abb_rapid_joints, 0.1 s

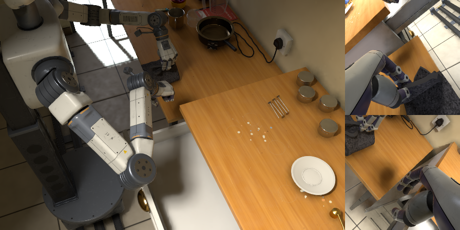R joints 38 51 -59 135 30 -79 52, 425 -133 913, 0 0 -100, 94 34 0, 36, tips 15 21 124, 24 72 125, 6 72 125, -10 40 66, -22 39 59. L joints 41 31 -47 88 78 -74 -52, 527 93 854, 1 -2 -100, -4 100 -2, 0, tips 16 -32 124, 23 -46 124, 6 -45 124, -10 -42 56, -22 -42 51. Torso joints 727. Camera 134 -984 2004, 22 56 -80, 93 -37 0
T_ROB_R: MoveAbsJ [37.6,50.6,-59.0,134.9,29.8,-78.5,52.3], vmax, fine, tool0;
T_ROB_R: g_MoveTo 35.6;
T_ROB_R: Set_thumb [15.2,21.4,124.3];
T_ROB_R: Set_index [23.6,71.9,125.4];
T_ROB_R: Set_middle [6.2,72.1,125.2];
T_ROB_R: Set_ring [-9.8,40.3,66.0];
T_ROB_R: Set_little [-21.5,39.0,59.3];
T_ROB_L: MoveAbsJ [41.1,30.9,-46.8,88.5,78.1,-73.6,-51.7], vmax, fine, tool0;
T_ROB_L: g_MoveTo 0.0;
T_ROB_L: Set_thumb [15.6,-31.6,123.7];
T_ROB_L: Set_index [23.3,-45.9,124.2];
T_ROB_L: Set_middle [6.1,-44.6,124.1];
T_ROB_L: Set_ring [-10.4,-42.2,56.2];
T_ROB_L: Set_little [-21.9,-41.9,51.1];
Set_torso [727.4];

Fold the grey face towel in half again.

T_ROB_R: MoveAbsJ [37.6,50.6,-59.1,134.8,29.8,-78.6,52.3], vmax, fine, tool0;
T_ROB_R: g_MoveTo 36.0;
T_ROB_R: Set_thumb [15.3,21.2,124.3];
T_ROB_R: Set_index [23.6,72.6,125.5];
T_ROB_R: Set_middle [6.2,72.7,125.4];
T_ROB_R: Set_ring [-9.9,40.3,66.1];
T_ROB_R: Set_little [-21.3,39.0,59.3];
T_ROB_L: MoveAbsJ [36.0,35.8,-41.6,85.2,86.6,-71.9,-63.5], vmax, fine, tool0;
T_ROB_L: Set_thumb [20.3,-71.6,103.6];
T_ROB_L: Set_index [16.3,-28.1,113.7];
T_ROB_L: Set_middle [3.2,-28.8,112.8];
T_ROB_L: Set_ring [-10.2,-42.9,55.5];
T_ROB_L: Set_little [-21.2,-41.1,51.7];
